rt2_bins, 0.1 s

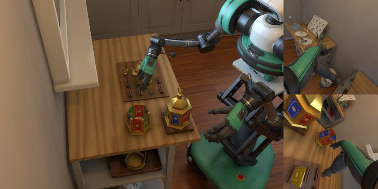R 489 -328 152, 32 -18 -93, 61 79 6, 96, tips 15 -9 124, 24 103 125, 6 103 125, -10 40 66, -21 39 60. L 534 217 391, 59 -56 -58, -70 -71 -3, 96, tips 15 12 123, 21 -106 124, 4 -106 125, -13 -107 122, -28 -104 102. Base. Camera 1137 772 1298, -36 -62 -70, -86 50 -1

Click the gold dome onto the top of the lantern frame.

0 120 111 127 131 133 105 0 128 128 128 128 128 128 128 128 128 128 128 128 128 128 128 128 128 128 128 128 128 0 128 128 128 128 128 128 128 128 128 128 128 128 128 128 128 128 128 128
